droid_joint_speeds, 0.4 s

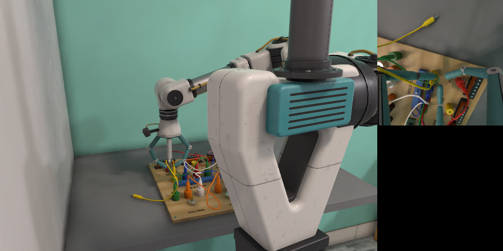R joints 99 24 -109 106 91 -73 102, 555 -18 32, 0 0 -100, 93 -37 0, 25, tips 0 -19 167, 16 9 168, -16 9 168. Torso joints 333. Base. Camera -316 320 516, 86 -40 -31, -43 -90 -1

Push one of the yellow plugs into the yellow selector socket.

[0.03, 0.08, 0.02, 0.14, -0.01, -0.03, -0.77, 0.86, 0.000, 0.000, 0.000, 0.000, 0.000, 0.000, 0.000, 0.000, 0.000, -0.002, 0.000, 0.000, 0.000]
